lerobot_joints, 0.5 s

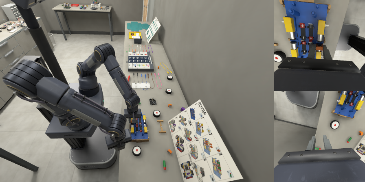R joints -31 5 -54 116 -17 54 58, 332 -358 190, 0 0 -100, 95 32 0, 26. L joints -51 63 -12 85 -5 46 137, 404 -134 62, 1 0 -100, -100 1 -1, 24. Torso joints 524. Base. Camera 379 -607 853, 7 70 -71, 100 -5 4
{"right_j1.pos": -31.2, "right_j2.pos": 5.3, "right_j3.pos": -54.2, "right_j4.pos": 116.4, "right_j5.pos": -17.4, "right_j6.pos": 54.0, "right_j7.pos": 58.0, "right_grip.pos": 24, "left_j1.pos": -51.0, "left_j2.pos": 63.1, "left_j3.pos": -12.5, "left_j4.pos": 85.0, "left_j5.pos": -4.5, "left_j6.pos": 46.4, "left_j7.pos": 137.0, "left_grip.pos": 22, "t1.pos": 524.0, "forward.pos": 0.0, "left.pos": 0.0, "turn_left.pos": 0.0}

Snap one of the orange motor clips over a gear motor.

{"right_j1.pos": -31.4, "right_j2.pos": 4.9, "right_j3.pos": -54.1, "right_j4.pos": 116.3, "right_j5.pos": -17.7, "right_j6.pos": 54.3, "right_j7.pos": 58.3, "right_grip.pos": 24, "left_j1.pos": -51.2, "left_j2.pos": 62.8, "left_j3.pos": -12.6, "left_j4.pos": 85.3, "left_j5.pos": -4.4, "left_j6.pos": 46.6, "left_j7.pos": 136.9, "left_grip.pos": 35, "t1.pos": 523.6, "forward.pos": 0.0, "left.pos": -0.1, "turn_left.pos": 0.0}
